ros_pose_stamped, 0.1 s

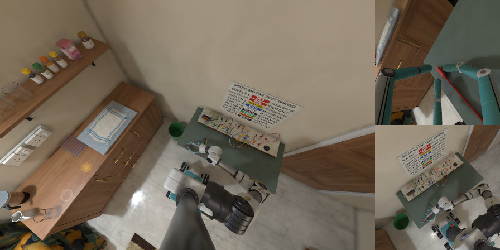R 327 165 796, -2 82 -57, 1 -57 -82, 26, tips 0 -20 200, 17 10 200, -16 10 199. Base. Camera 32 21 1958, 37 20 -91, 46 -89 0
pose: {position: {x: 0.3272, y: 0.1654, z: 0.7959}, orientation: {x: -0.886, y: -0.010, z: 0.005, w: 0.464}}
gripper: {position: 0.0261}
thumb: {thumb_x: 0.0000, thumb_y: -0.0195, thumb_z: 0.1998}
index: {index_x: 0.0170, index_y: 0.0098, index_z: 0.1996}
middle: {middle_x: -0.0163, middle_y: 0.0099, middle_z: 0.1994}
base: {forward: 0.0000, left: 0.0000, turn_left: 0.000}

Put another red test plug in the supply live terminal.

pose: {position: {x: 0.3232, y: 0.1719, z: 0.7820}, orientation: {x: -0.888, y: -0.007, z: 0.002, w: 0.461}}
gripper: {position: 0.0259}
thumb: {thumb_x: 0.0000, thumb_y: -0.0202, thumb_z: 0.1999}
index: {index_x: 0.0171, index_y: 0.0093, index_z: 0.1997}
middle: {middle_x: -0.0169, middle_y: 0.0100, middle_z: 0.1995}
